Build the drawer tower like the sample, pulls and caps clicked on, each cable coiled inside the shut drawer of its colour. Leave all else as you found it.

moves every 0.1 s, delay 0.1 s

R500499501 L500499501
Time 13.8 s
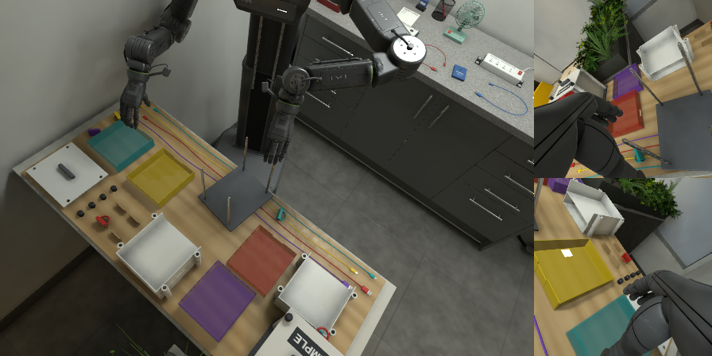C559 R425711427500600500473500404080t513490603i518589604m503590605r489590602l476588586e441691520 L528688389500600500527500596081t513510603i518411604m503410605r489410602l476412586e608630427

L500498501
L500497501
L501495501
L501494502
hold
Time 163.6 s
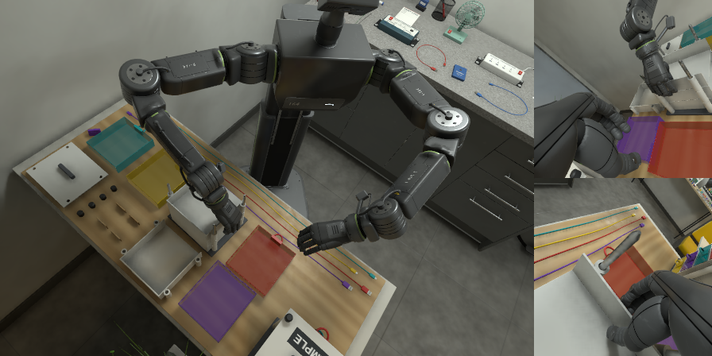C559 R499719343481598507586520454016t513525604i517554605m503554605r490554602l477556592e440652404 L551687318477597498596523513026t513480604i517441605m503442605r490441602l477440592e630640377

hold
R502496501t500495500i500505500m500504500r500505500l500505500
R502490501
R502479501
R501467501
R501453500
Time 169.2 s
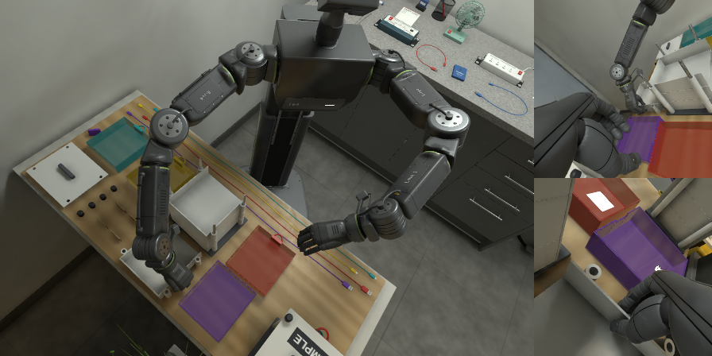C559 R469744307483598512580521444000t513534604i517545605m503545605r489543602l477543592e459667382 L551687318477597498596523513026t513480604i517441605m503442605r490441602l477440592e630640377

Rt505534479l500499500
Rt505533480i500482491r501495498
Rm500490495
hold
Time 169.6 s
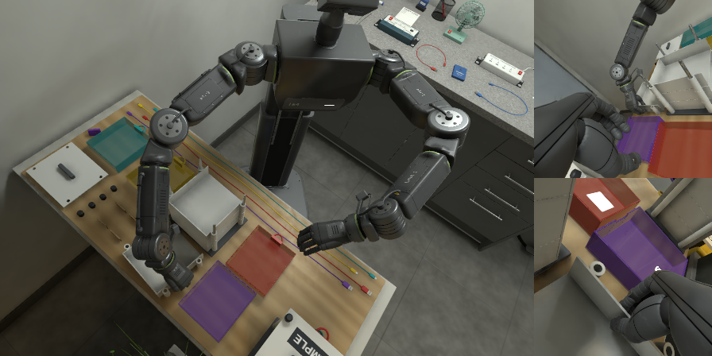C559 R469744307483598512580521444000t514535604i516546605m503544605r490542602l477542592e459667382 L551687318477597498596523513026t513480604i517441605m503442605r490441602l477440592e630640377

hold
R501497502500499500500
R501496502500497501500t504532479i500480490
R501492502501495501500
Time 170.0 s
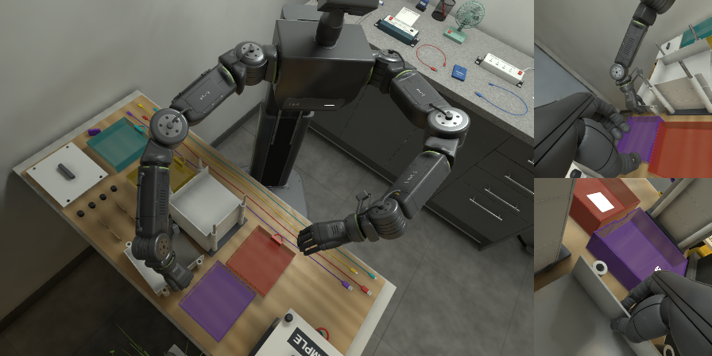C559 R469744307483598511581521445000t513535604i516546605m502543604r490541602l477541592e459667382 L551687318477597498596523513026t513480604i517441605m503442605r490441602l477440592e630640377

R502488502501493501500
R502481502501492501500
R502473502500492501500t502532480r500498499
R502463503500493501500
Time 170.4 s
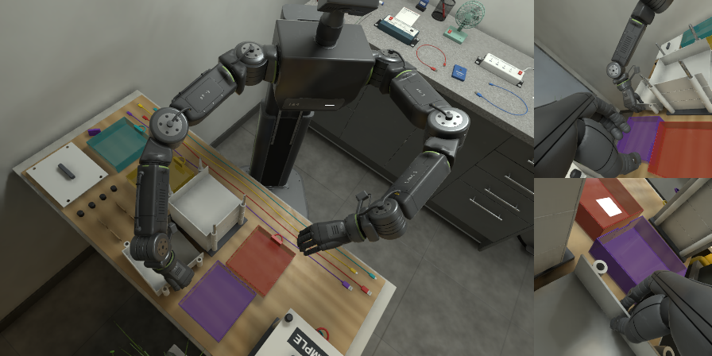C559 R469740307481598511585522452000t514535604i517546605m502543604r490540601l477541592e459666381 L551687318477597498596523513026t513480604i517441605m503442605r490441602l477440592e630640377

R502453503500495501500
R502445503501497501500
R502438503e496472504 Le497501499
R503434503e498470503
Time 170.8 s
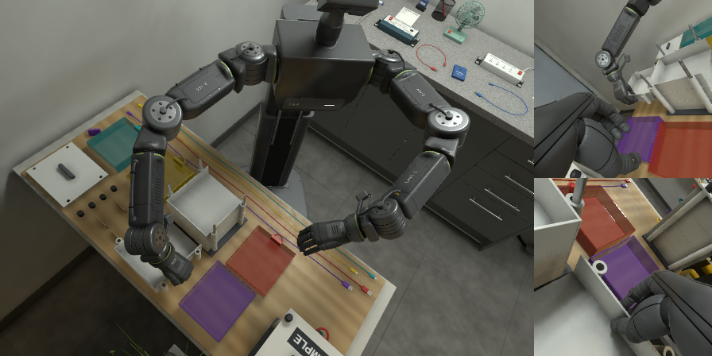C559 R469723308480598509588522457000t514535604i517546605m502543604r490540601l477541592e456659383 L551687318477597498596523513026t513480604i517441605m503442605r490441602l477440592e630640377

R504431505e498470504
R507434508e498473505
R511439512e496477509
R517449519501501501500e493480512
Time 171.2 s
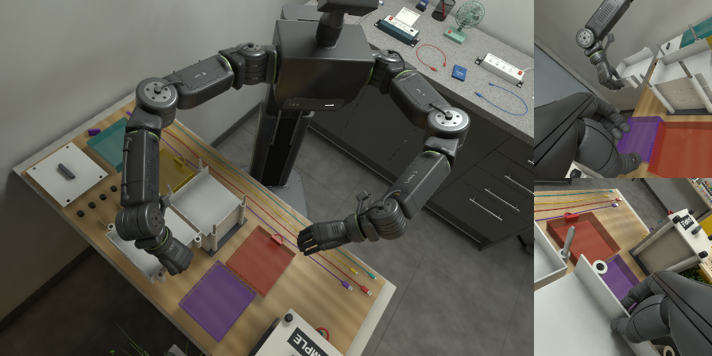C559 R471698310480597510588522457000t514535604i517546605m502543604r490540601l477541592e453647387 L551687318477597498596523513026t513480604i517441605m503442605r490441602l477440592e630640377

R523459526e490483515
R530471534502501502500t501532480i499479489m503491495r500499500
R536481541
R541490547502501502500
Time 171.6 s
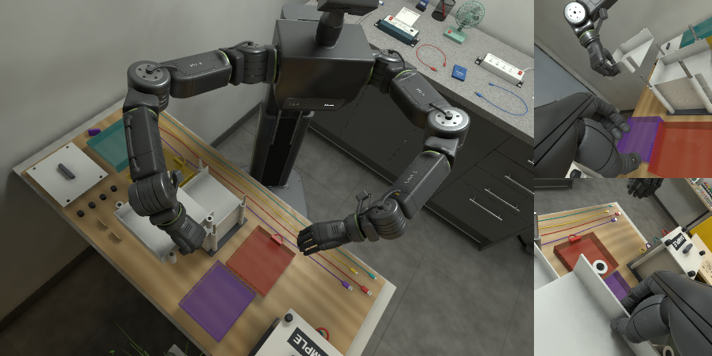C559 R480686320478597511587524457000t514535604i518546605m506545605r489541602l477541592e448642395 L551687318477597498596523513026t513480604i517441605m503442605r490441602l477440592e630640377

R543496549502501502500r501497499
R541499546
R536500540502500501500i498481490r501496498
R529501532502500501500e498497505
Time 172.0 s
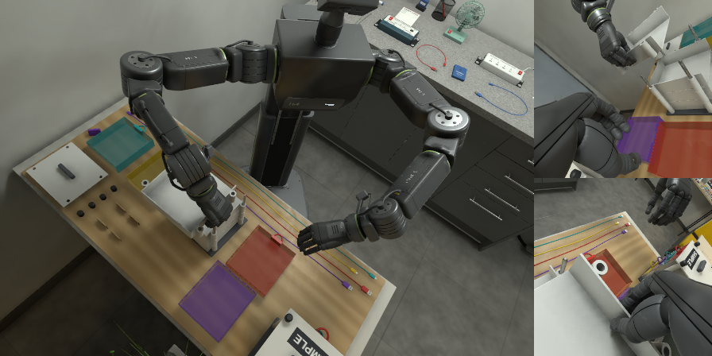C559 R492685334476596512586527456000t514535604i518545605m507545605r490541602l477541592e444642400 L551687318477597498596523513026t513480604i517441605m503442605r490441602l477440592e630640377

R521501524
R514501515
R508500509
hold
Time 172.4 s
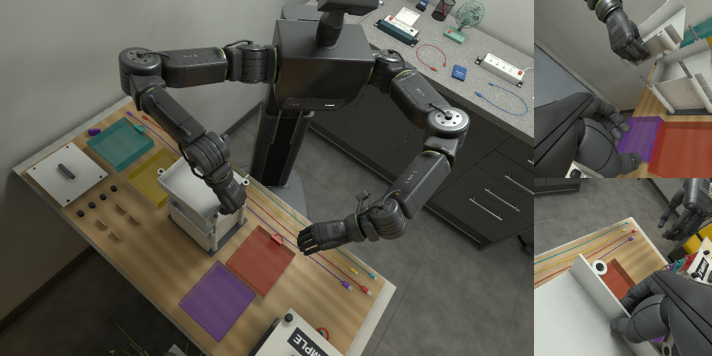C559 R499686342475596513586528457000t514535604i518545605m507545605r490541602l477541592e443642402 L551687318477597498596523513026t513480604i517441605m503442605r490441602l477440592e630640377

R502499502501500500500m497488493
hold
hold
R501501502500501501500m501491495
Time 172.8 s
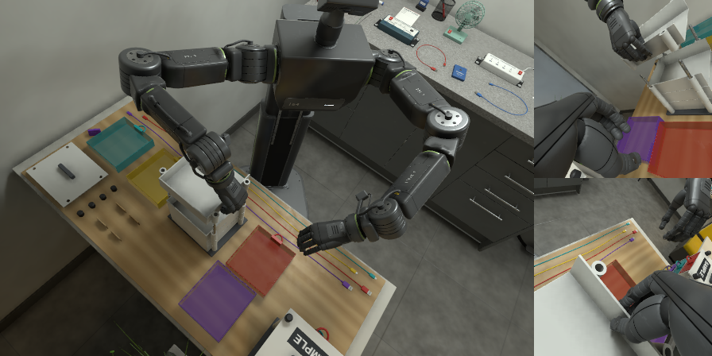C559 R499686342476596514586528457000t513535604i518546605m502543604r490541602l477541592e443642402 L551687318477597498596523513026t513480604i517441605m503442605r490441602l477440592e630640377

R501504502499502500500
R501508502498503500500
R500511502497503500500
R500513502497503500500
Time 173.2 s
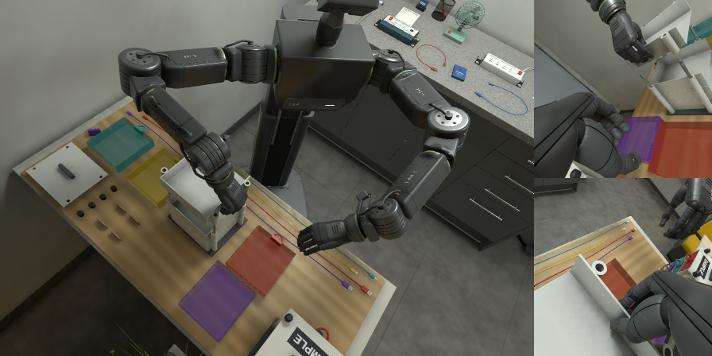C559 R499688343476596513585527454000t513535604i518546605m503543604r490541602l477541592e442643403 L551687318477597498596523513026t513480604i517441605m503442605r490441602l477440592e630640377

R501514502497503500500
R501513501
R501511501498502500500
R500509502498501499500
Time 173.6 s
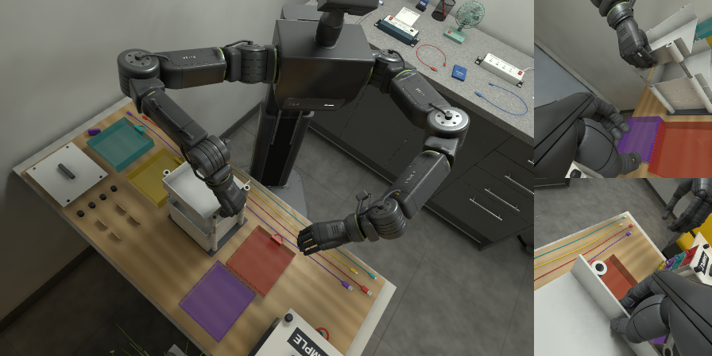C559 R499693342477597511583525451000t513535604i518546605m503543604r490541602l477541592e441645404 L551687318477597498596523513026t513480604i517441605m503442605r490441602l477440592e630640377

R500508502498500498500
R500506503498500497500
R500504503498500497500
R500502503498500498500t500532481
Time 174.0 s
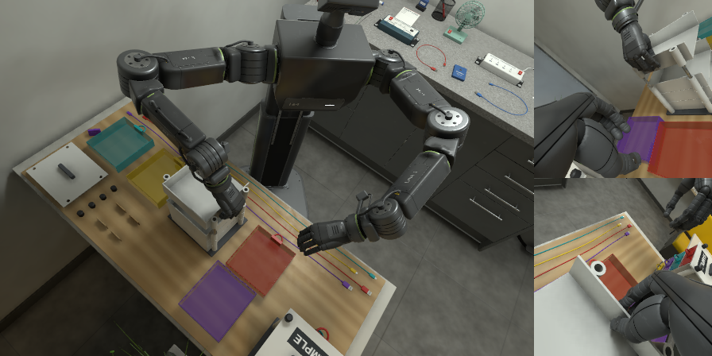C559 R499696342480598508584521450000t513535604i518546605m503544604r490541602l477541592e440647406 L551687318477597498596523513026t513480604i517441605m503442605r490441602l477440592e630640377

hold
hold
hold
R500503502
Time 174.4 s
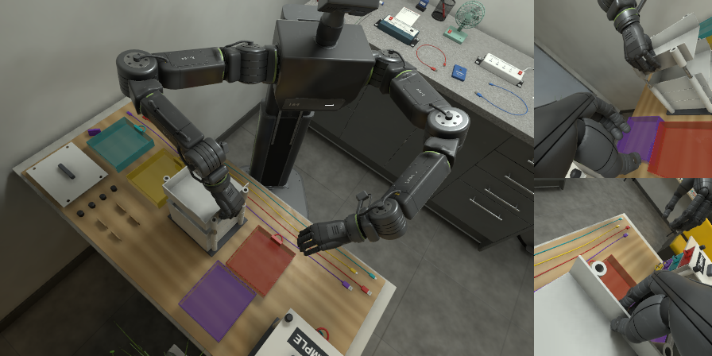C559 R499697343481598507584519450000t513535604i518546605m503544604r490541602l477541592e439648407 L551687318477597498596523513026t513480604i517441605m503442605r490441602l477440592e630640377

R500508502500500500500
R500515502
R500520502
R500522502
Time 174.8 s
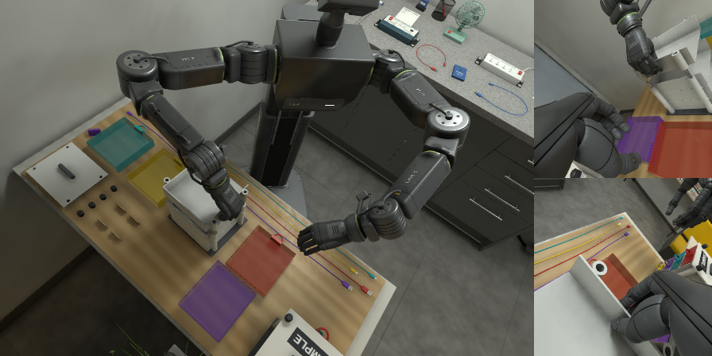C559 R499702343482598507584519450000t513535604i518546605m503544604r490541602l477541592e439649407 L551687318477597498596523513026t513480604i517441605m503442605r490441602l477440592e630640377

R500520502
R500515502
R500509502
hold
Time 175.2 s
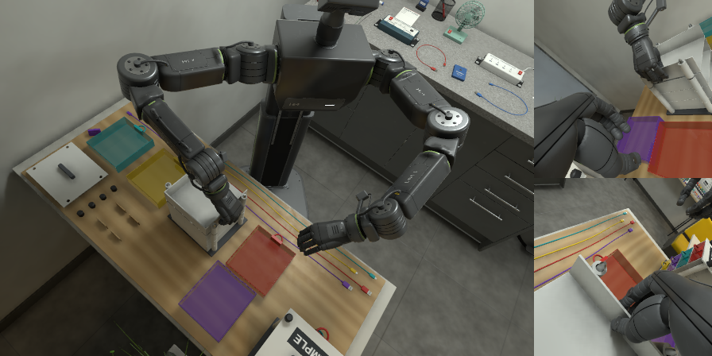C559 R499707343482598507584519450000t513535604i518546605m503544604r490541602l477541592e439650407 L551687318477597498596523513026t513480604i517441605m503442605r490441602l477440592e630640377

hold
hold
R500500502501500500500
Rt499517492i499490495m501495497r500498499
Rt500501500i500499500m500499500r500499500
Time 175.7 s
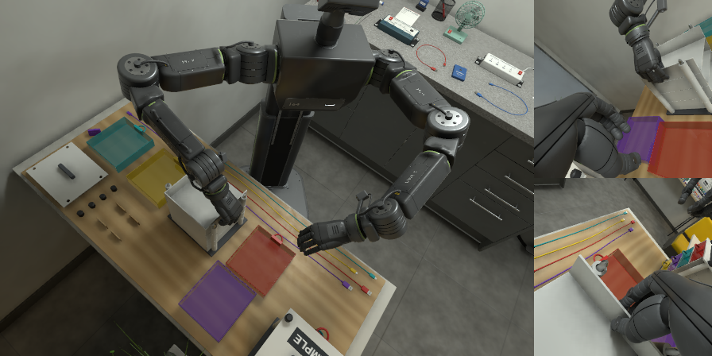C559 R499708343482598507584519450000t513535604i518546605m503544604r490541602l477541592e439651407 L551687318477597498596523513026t513480604i517441605m503442605r490441602l477440592e630640377

R500500502500500500500t500499500i500501500m500501500r500501500l500501500
Rt500499500i500501500m500502500r500502500l500502500
Rt500499500i500502500m500502500r500503500l500503500
Rt500498500i500502500m500503500r500503500l500504500
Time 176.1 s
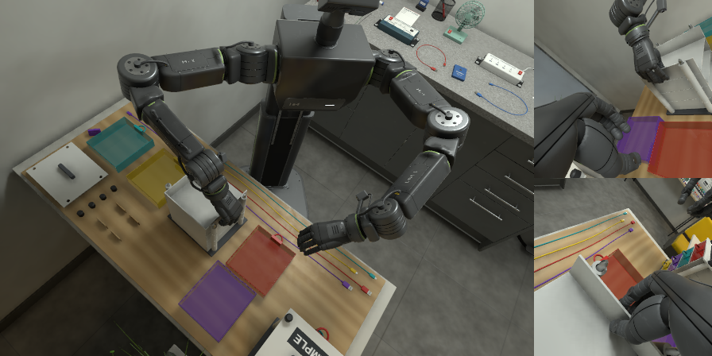C559 R499708343482598507584519450002t513533604i518548605m503546605r489543602l477543592e439651407 L551687318477597498596523513026t513480604i517441605m503442605r490441602l477440592e630640377

Rt500493500i500507500m500508500r501507499l500511500
Ri499508499m500508500r500507499l500509500
Ri499505500m500505501r500508500l500505500
Ri499500500l500504500
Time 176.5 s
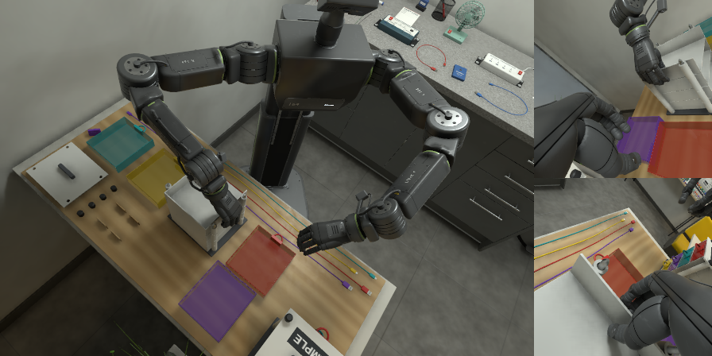C559 R498708343482598507584519450015t513526604i518556605m503554605r490551601l477553592e439651407 L551687318477597498596523513026t513480604i517441605m503442605r490441602l477440592e630640377

Rt500499500
Ri500498500
hold
hold
R501496501t499494500i500505500m501505499r500505500l500505500e500495500 L508499503499497503500
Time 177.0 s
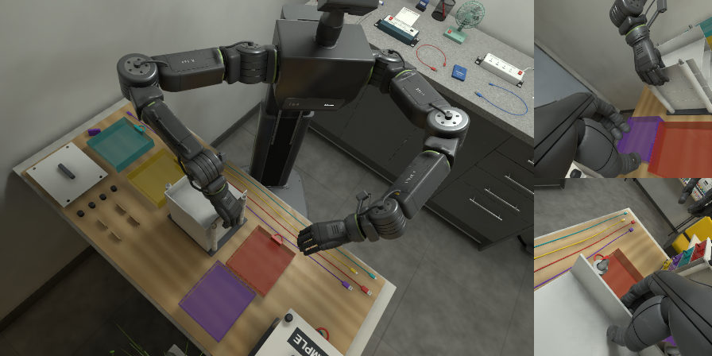C559 R499708343482598507584519450015t513526604i517554605m503554606r490554602l477555592e439651407 L551687318477597498596523513026t513480604i517441605m503442605r490441602l477440592e630640377

R501490501 L517498505499493506500
R502479501m500504500 L532497508497486511500
R502468502t500498500r500502500l500502500 L546496511495479516500
R502458502t500497500i500503500m500503500r500504500l500504500 L559495515492472521500
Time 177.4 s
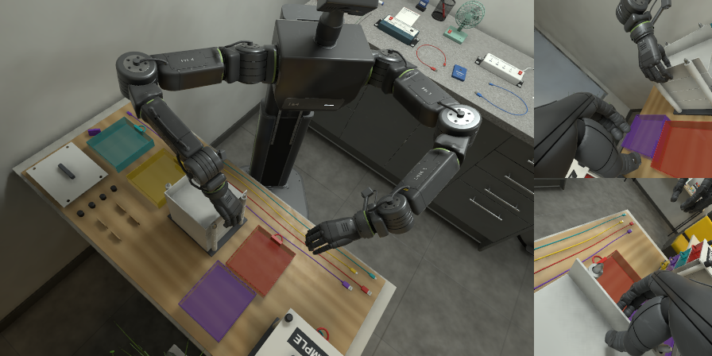C559 R498704342482598507584519450026t512520604i517558605m503559605r490559602l477560592e439649407 L557686319469595493592532523026t513480604i517441605m503442605r490441602l477440592e638640380

R502455502m500503500 L568495518490468524500
R501461501 L571495520487466525500
R500471501 L571496520484466524500
R500484501 L569497519481466521500e554544561
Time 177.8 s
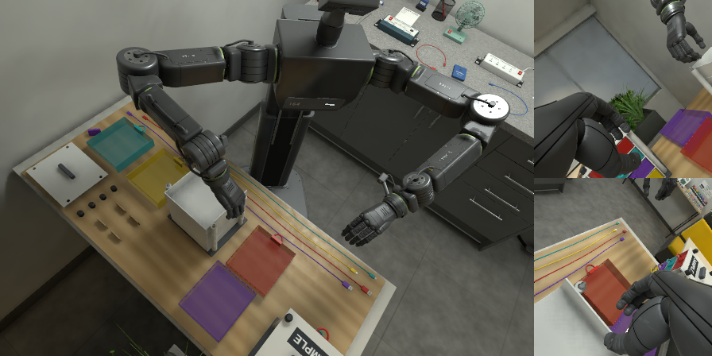C559 R499689343482598507584519450031t512518604i517561605m503562605r490562602l477564592e439647407 L580684324452580464564560548026t513480604i517441605m503442605r490441602l477440592e666644396

L566497517480467518500
L557496515482471514500
L546497513484476511500
L530498509489484507500
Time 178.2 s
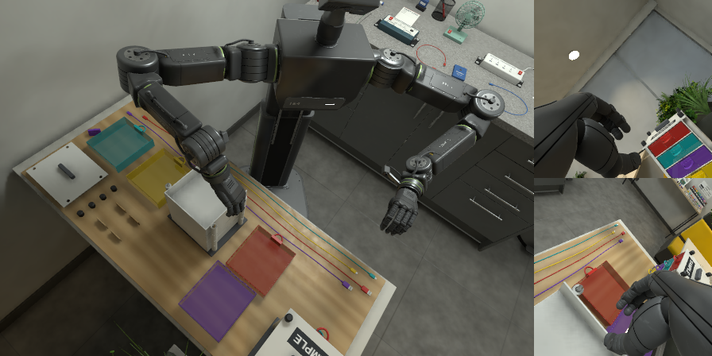C559 R499687343482598507584519450031t512518604i517561605m503562605r490562602l477564592e439645407 L603682329458558430530581550026t513480604i517441605m503442605r490441602l477439592e683658417

L517500505493491504500
L507500501497496501500
hold
hold
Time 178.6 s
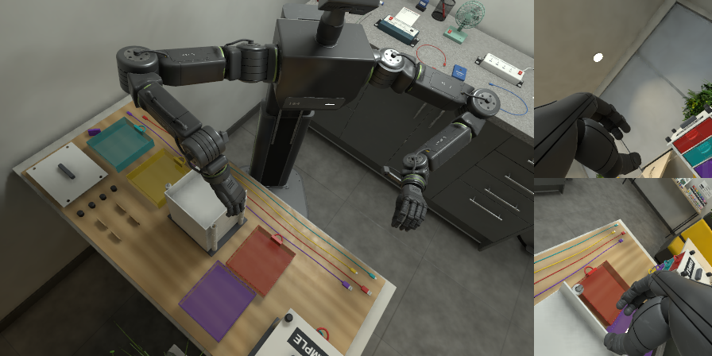C559 R499687343482598507584519450031t512518604i517561605m503562605r490562602l477564592e440645407 L609682330464550421521586546026t513480604i517441605m503442605r490441602l477439592e685662423

hold
L500499502
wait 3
R499500500 L499500501
hold
hold
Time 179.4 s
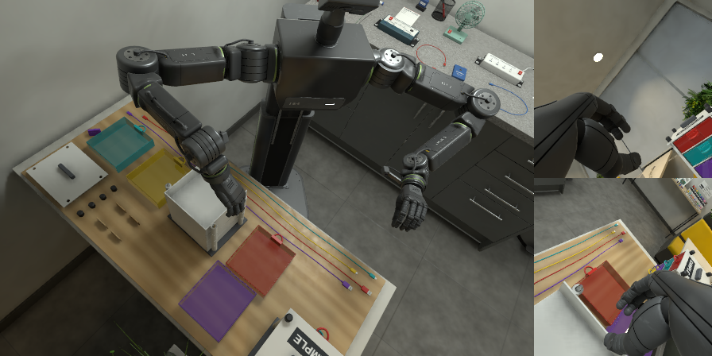C559 R499687343482598507584519450031t512518604i517561605m503562605r490562602l477564592e439645407 L609682330464550421521586546026t513480604i517441605m503442605r490441602l477439592e685662423

L500499501
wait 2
B500500496
B499500485
B499499469
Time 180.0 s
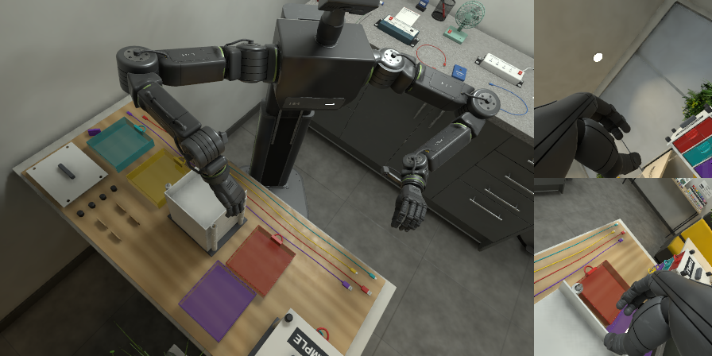C559 R498687343482598507584519449031t512518604i517561605m503562605r490562602l477564592e439645407 L609682330464550422521586546026t513480604i517441605m503442605r490441602l477439592e685662423

B498498454
B497498442
B497498435
B497498432
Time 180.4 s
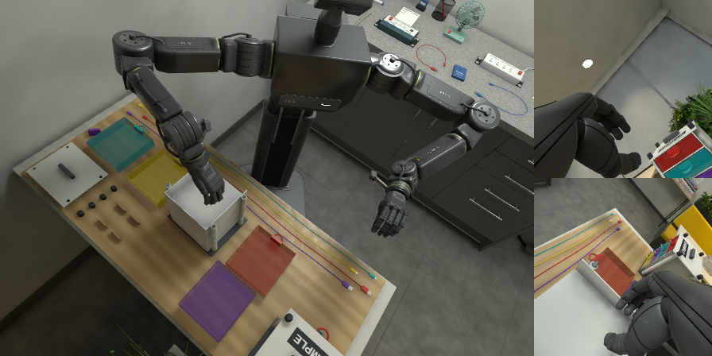C559 R483687352483598510577519439031t512518604i517561605m503562605r490562602l477564592e433645424 L591682325454550427527586543026t513480604i517441605m503442605r490441602l477439592e678662408

B497498433
B497498438
B498498448
B498499461
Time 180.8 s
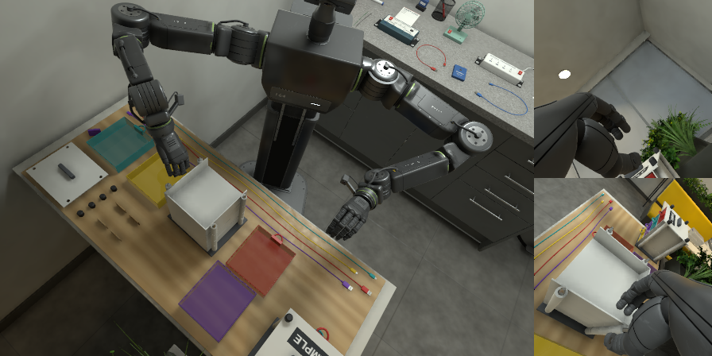C559 R461687371486598513563519425031t512518604i517561605m503562605r490562602l477564592e427645451 L561682323440550438535586536026t513480604i517441605m503442605r490441602l477439592e664662386

B499500476
hold
hold
hold
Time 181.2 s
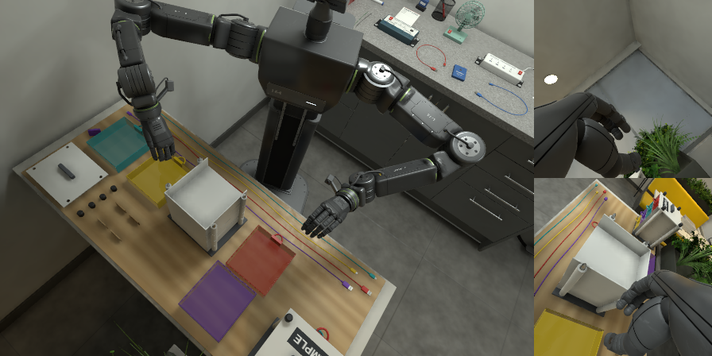C559 R453687380487598514557519420031t512518604i517561605m503562605r490562602l477564592e426645463 L549682324435550443538586533026t513480604i517441605m503442605r490441602l477439592e657662378

hold
hold
R494502503500503500500
R486506503499506499500
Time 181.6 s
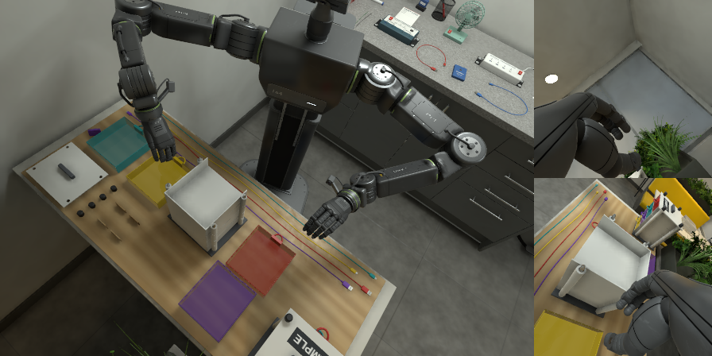C559 R454687379487598514557519420031t512518604i517561605m503562605r490562602l477564592e426645462 L550682324436550443538586534026t513480604i517441605m503442605r490441602l477439592e657662378

R471513504498512499500
R457520506498517498500
R444526508497522498500
R436530509496526498500
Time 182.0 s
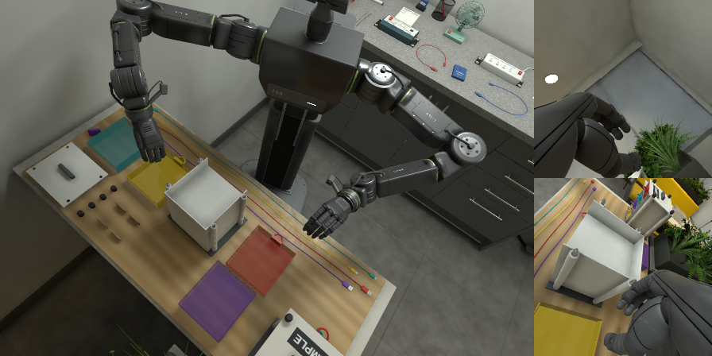C559 R445691380490599514547517413031t512518604i517561605m503562605r490562602l477564592e425649467 L550682324435550443538586534026t513480604i517441605m503442605r490441602l477439592e657662378

R431532510496528499500
R430533510496529499500
R430533510496529500500
R430533510496529500500
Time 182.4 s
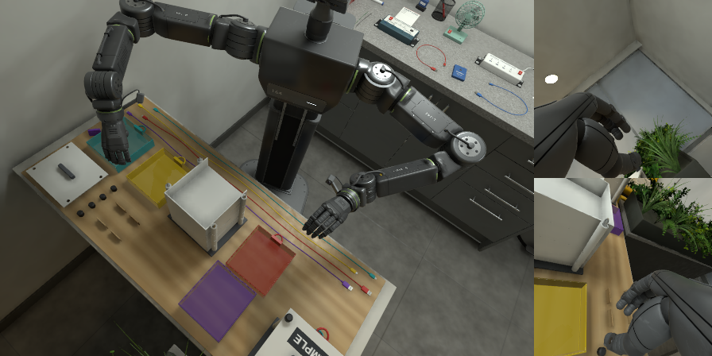C559 R422702383497599512517512402031t512518604i517561605m503562605r490562602l477564592e425654474 L550682324436550443538586534026t513480604i517441605m503442605r490441602l477439592e657662378

R430532509495528501500
R430532509495528501500
R430532510495529502500e498500484 Le499500498
R432532510496529502500
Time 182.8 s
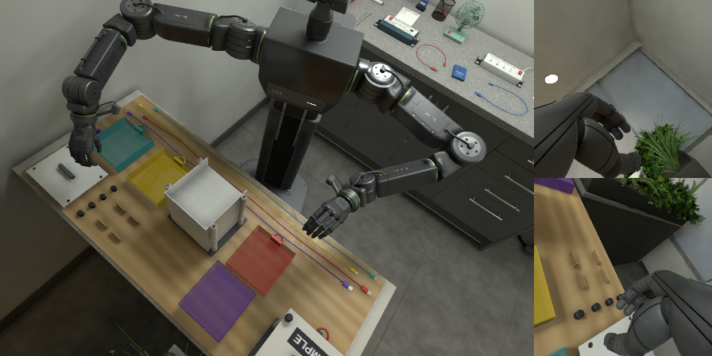C559 R394715386502600506478506403031t512518604i517561605m503562605r490562602l477564592e425657472 L550682324436550442538586534026t513480604i517441605m503442605r490441602l477439592e657662378

R436529509496527503500
R444526508496523503500
R458519505497518503500
R472512504498512502500
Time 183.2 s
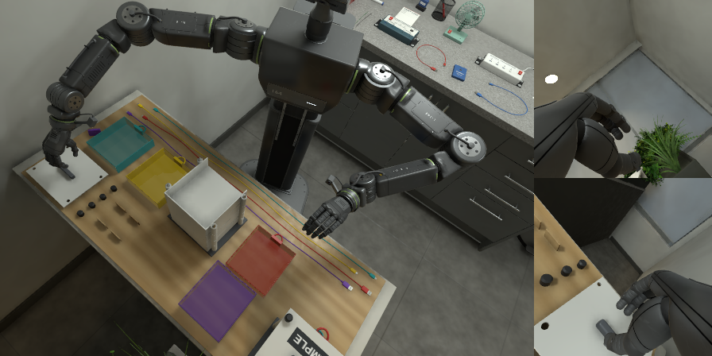C559 R374725388502600502452502412031t512518604i517561605m503562605r490562602l477564592e425657466 L550682324436550442538586534026t513480604i517441605m503442605r490441602l477439592e657662378

R485505502499507502500
hold
hold
R501499500
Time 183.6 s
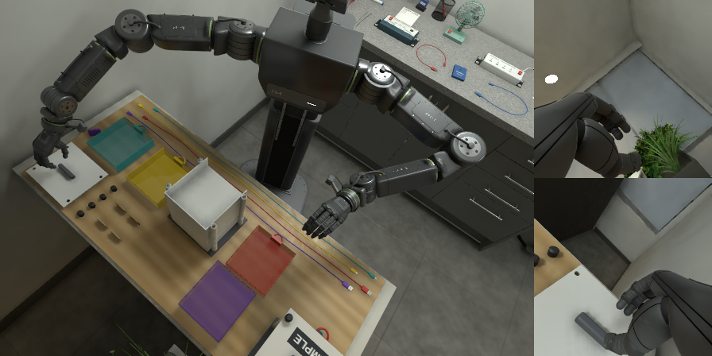C559 R366728389500600500442500418031t512518604i517561605m503562605r490562602l477564592e425659461 L550682324436550442538586534026t513480604i517441605m503442605r490441602l477439592e657662378

hold
R502500500
R502503500
R502507500
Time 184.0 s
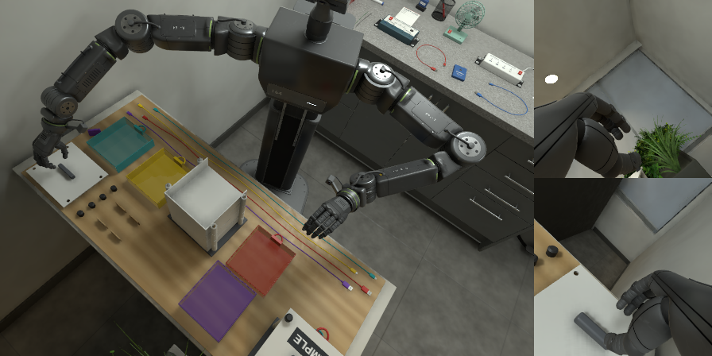C559 R366729389500600500442500418031t512518604i517561605m503562605r490562602l477564592e425659461 L550682324436550442538586534026t513480604i517441605m503442605r490441602l477439592e657662378

R502514499
R502522499
R502527499
R502528500
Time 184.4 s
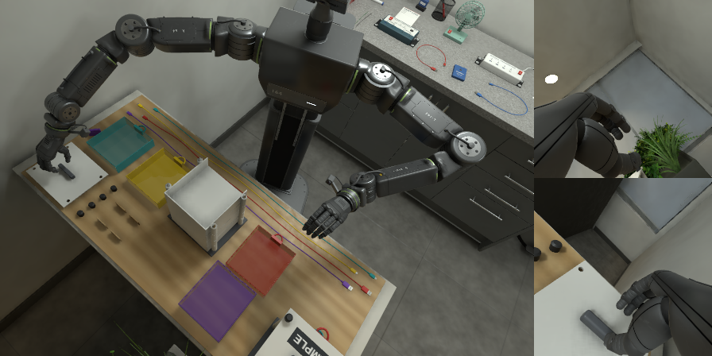C559 R366736388500600500442500418031t512518604i517561605m503562605r490562602l477564592e425662458 L550682324436550442538586534026t513480604i517441605m503442605r490441602l477439592e657662378

R502523499
R502517501
R501509500
hold
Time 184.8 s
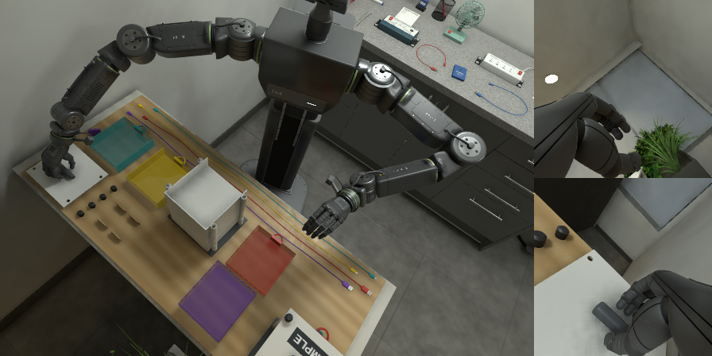C559 R367743388500600500442500418031t512518604i517561605m503562605r490562602l477564592e426665455 L550682324436550443538586534026t513480604i517441605m503442605r490441602l477439592e657662378

hold
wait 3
R502498501
hold
R502498501
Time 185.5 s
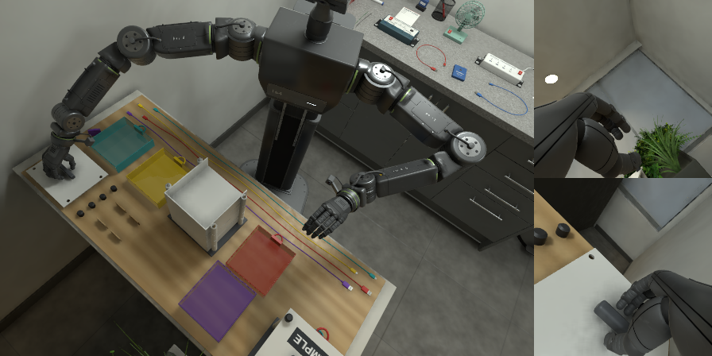C559 R367743388500600500442500418031t512518604i517561605m503562605r490562602l477564592e426666455 L550682324436550442538586534026t513480604i517441605m503442605r490441602l477439592e657662378

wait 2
Rt500503500i500498500m500497500r500497500l500498500
Rt500505500i500495500m500495500r500495500l500496500
Rm500495500
Rt500504500i500495500m500495500r500495500l500496500
